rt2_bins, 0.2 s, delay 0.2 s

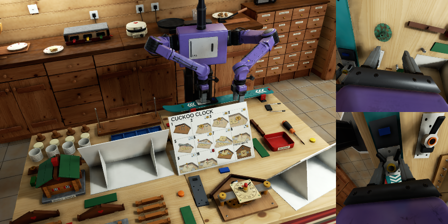R 378 -49 83, -1 0 -100, 99 17 -1, 41. L 527 139 140, 0 0 -100, 98 17 0, 61. Base. Camera 1932 -328 1078, -82 2 -57, 7 100 -6

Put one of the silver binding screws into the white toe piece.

0 129 128 140 128 128 128 145 128 128 128 128 128 128 88 128 128 128
